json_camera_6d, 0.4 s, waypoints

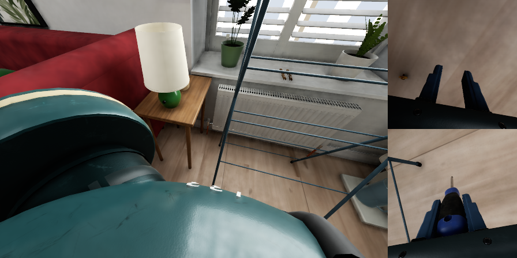R 438 531 514, 47 61 64, -34 80 -50, 32. L -246 434 810, 0 64 77, 100 -5 5, 32. Base. Head 42 48. Camera 990, 0 -67 -74
{"right": {"position": [0.438, 0.531, 0.514], "rotation": [0.814, -0.013, -0.580, -0.343, 0.795, -0.499], "gripper": 0.032}, "left": {"position": [-0.246, 0.434, 0.810], "rotation": [-0.072, -0.765, 0.639, 0.997, -0.054, 0.047], "gripper": 0.032}, "base": [0.000, 0.000, 0.000], "head": [0.733, 0.839]}

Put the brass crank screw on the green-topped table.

{"right": {"position": [0.437, 0.531, 0.514], "rotation": [0.814, -0.013, -0.581, -0.343, 0.796, -0.499], "gripper": 0.000}, "left": {"position": [-0.341, 0.486, 0.762], "rotation": [-0.094, -0.702, 0.706, 0.995, -0.076, 0.057], "gripper": 0.032}, "base": [0.000, 0.000, 0.000], "head": [0.730, 0.838]}
